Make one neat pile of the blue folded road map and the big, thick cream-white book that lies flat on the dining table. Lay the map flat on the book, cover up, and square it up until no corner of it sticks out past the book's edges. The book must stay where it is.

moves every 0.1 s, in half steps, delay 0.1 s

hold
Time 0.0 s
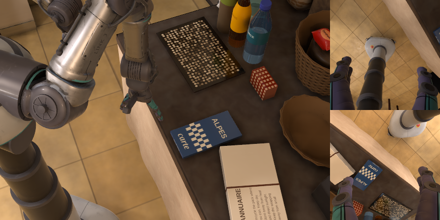C556 R482715394500600500408500538083t500450596i508549597m492549597e478616392 L439712434500600500592500462083t500550596i508451597m492451597e390649450

Rt500498499i500502499m500502499
Rt500491495i500509495m500509495
Rt500483489i500517489m500517489
Rt500480485i500521485m500521485
Rt500484486i500517486m500517486
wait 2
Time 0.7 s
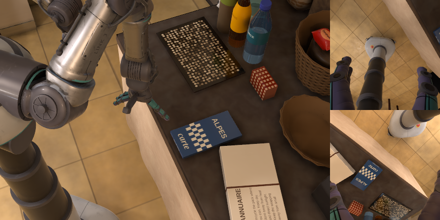C556 R482715394500600500408500538083t500433585i508566586m492566586e478616392 L439712434500600500592500462083t500550596i508451597m492451597e390649450

Ri500504496m500504496
hold
R510498506500506500500
R528496515500514500500
R545492523502524500500
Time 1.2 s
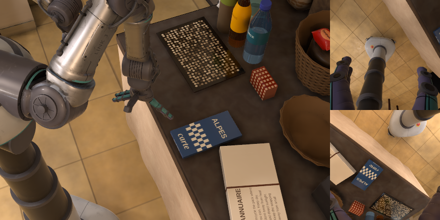C556 R484715395500600500409500541083t500427578i508573580m492573580e478616391 L439712434500600500592500462083t500550596i508451597m492451597e390650450

R559490532502532498500
R565490536500534498500
R565490536500534498500
R565490536502536498500
R567490536502536498500
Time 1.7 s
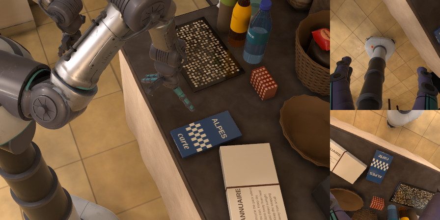C556 R498712403501600500423501564083t500427578i508573580m492573580e485618385 L439712434500600500592500462083t500550596i508451597m492451597e390650450

R567490536502534498500
R565490536502534498500
R561490534500532500500
R555492532500530500500
R547492525502526498500
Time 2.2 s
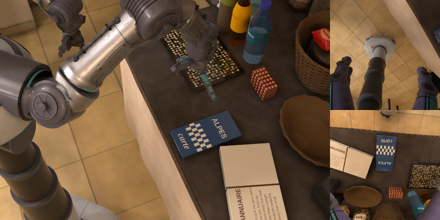C556 R518710414502600501450500586083t500427578i508573580m492573580e491625386 L440712434500600500592500462083t500550596i508451597m492451597e390650450

R539494521502520498500
R526496515500512498500
R510498506500506500500
R500498500
hold
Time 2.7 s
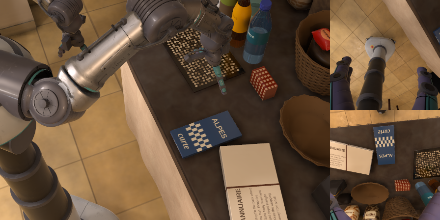C556 R525709418503600501462500592083t500427578i508573580m492573580e493629389 L440712434500600500592500462083t500550596i508451597m492451597e390650450

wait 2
R500500500
R500504500 L500504500
R498514500e498512502 L500512500e500514500
R498524500e498524502 L498522498e500524500
R500530500e498532500 L498532498e498532500
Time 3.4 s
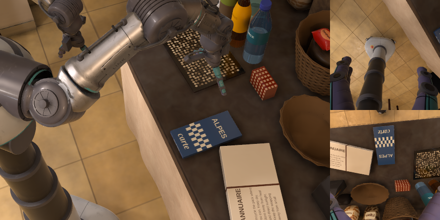C556 R525710418503600501462500592083t500427578i508573580m492573580e493631389 L440713434500600500592500462083t500550596i508451597m492451597e390651450

R500536500e500538500 L500538500e500538500
R500546498e502544502 L500546500e502544500
R500548498e502544502 L500548500e502544500
R500542500e500542500 L500542500e500542500
R500542500e500542500 L500542500e500542500
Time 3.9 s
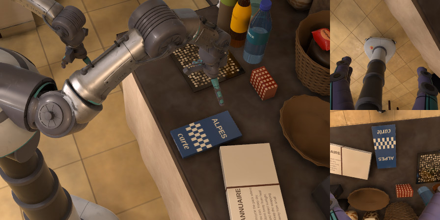C556 R525721418503600501462500592083t500427578i508573580m492573580e493641389 L439725434500600500592500462083t500550596i508451597m492451597e390661450

R500542500e500542500 L500542500e500542500
R500542500e500540500 L500542500e500542500
R500538500e500538500 L500538500e500538500
R500536500e500536500 L498536500e500536500
R498532500e498534498 L498532500e498534500
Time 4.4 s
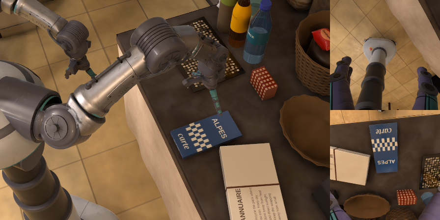C556 R525733418503600501462500592083t500427578i508573580m492573580e493653389 L440736434500600500592500462083t500550596i508451597m492451597e390673450

R498536500e498538498 L500536500e500538500
R500542500e500542500 L500542498e500542500
R500540500e500540500 L500542498e500542500
R500538500e500538500 L500538500e500540500
R500536498e500538500 L500536500e500538500
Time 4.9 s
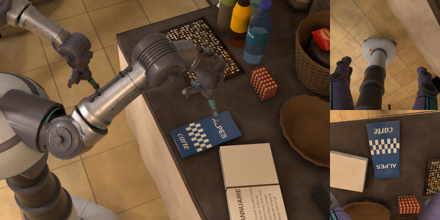C556 R525742418503600501462500592083t500427578i508573580m492573580e493663389 L439746434500600500592500462083t500550596i508451597m492451597e390683450

R500540498e500540500 L500538500e500538500
R500538500e500540500 L500538500e500538500
R500538500e500540500 L500538500e500540500
R498540500e500540500 L498540500e500540500
R498540500e500540500 L498540500e500540500
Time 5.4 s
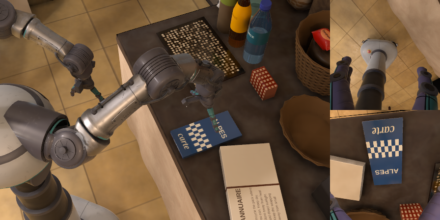C556 R525754418503600501462500592083t500427578i508573580m492573580e493674389 L440757434500600500592500462083t500550596i508451597m492451597e390694450

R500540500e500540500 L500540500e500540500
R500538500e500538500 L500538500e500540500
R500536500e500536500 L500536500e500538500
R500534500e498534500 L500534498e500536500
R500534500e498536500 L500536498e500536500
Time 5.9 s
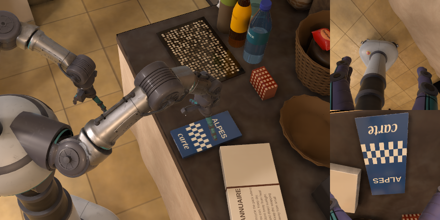C556 R525765418503600501462500592083t500427578i508573580m492573580e493684389 L439768434500600500592500462083t500550596i508451597m492451597e390705450

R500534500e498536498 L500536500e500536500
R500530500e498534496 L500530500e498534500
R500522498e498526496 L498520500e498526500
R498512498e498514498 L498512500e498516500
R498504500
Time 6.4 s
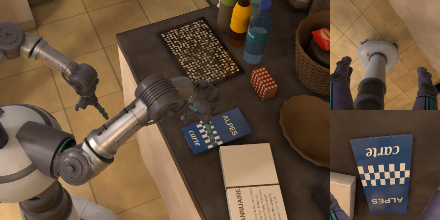C556 R525773418503600501462500592083t500427578i508573580m492573580e492694389 L440776434500600500592500462083t500550596i508451597m492451597e390714450

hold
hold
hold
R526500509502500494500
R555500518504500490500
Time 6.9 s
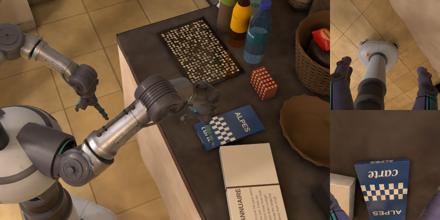C556 R525773418503600501462500592083t500427578i508573580m492573580e492694389 L439777434500600500592500462083t500550596i508451597m492451597e390714450

R573500524504500488500
R577500526504500486500
R569498524504500486500
R553498518504500490500
R530500509
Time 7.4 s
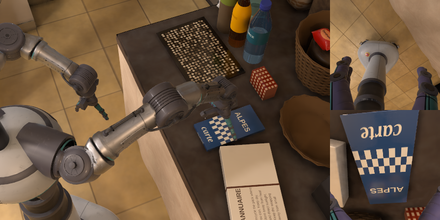C556 R543773424514599505462501592083t500427578i508573580m492573580e497706392 L439777434500600500592500462083t500550596i508451597m492451597e390714450

R510500502502500498500
hold
hold
R500512500t500502502i500498502m500498502
R500522500t500505505i500495505m500495505
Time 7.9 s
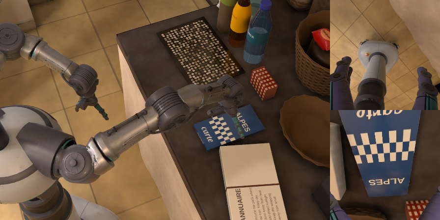C556 R546773425516599507462500592083t500427578i508573580m492573580e498710392 L439777434500600500592500462083t500550596i508451597m492451597e390714450

R500528500
R500530500t500504504i500495504m500495504
R500530500t500505504i500495503m500495503
R500526500t500506504i500496503m500496503
R500522500t500498498i500495503m500495503
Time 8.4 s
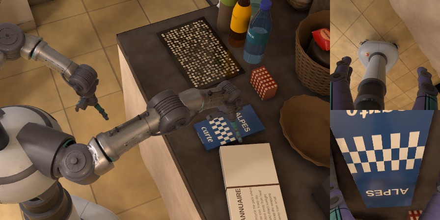C556 R547781425516599507462500592083t500433585i508566586m492566586e498715393 L439777434500600500592500462083t500550596i508451597m492451597e390714450

R498516500t500494495i500498502m500498502
R500508500t500501500i500492505m500492505
Rt500503502i500498502m500498502
Rt500505504i500499500m500499500
Rt500501500i500495503m500495503
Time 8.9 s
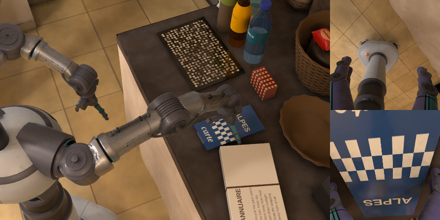C556 R547784425516598507462500592083t500434585i508560590m492560590e498718394 L439777434500600500592500462083t500550596i508451597m492451597e390714450

Rt500499499i500498501m500498501
Rt500502501i500497502m500497502
Rt500505504
Rt500505504
Rt500505504
Rt500504502i500496502m500496502
